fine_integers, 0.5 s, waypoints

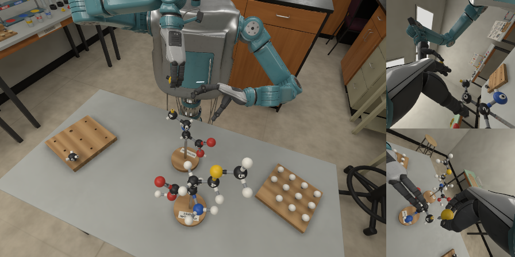R 446 -24 404, -1 -12 -99, 97 25 -4, 28, tips 15 25 124, 23 68 125, 6 68 126. L 442 80 297, 36 -72 -59, 16 67 -72, 96, tips 15 12 123, 24 -105 124, 6 -105 126. Base. Camera 951 66 779, -64 -3 -77, -10 99 5
44617,-2385,40374,18804,24268,-1630,2796,1526,2508,12444,2345,6809,12530,602,6800,12600,44227,7969,29691,41,24933,-11349,9600,1547,1162,12315,2431,-10547,12437,631,-10520,12572,0,0,0

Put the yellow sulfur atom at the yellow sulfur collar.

46466,-3070,34197,19722,23101,-435,1306,1528,3108,12344,2341,6471,12481,602,6499,12500,43909,8997,29661,-976,24181,-12661,9600,1474,1165,12285,2424,-10542,12439,625,-10539,12569,-4,10,-1
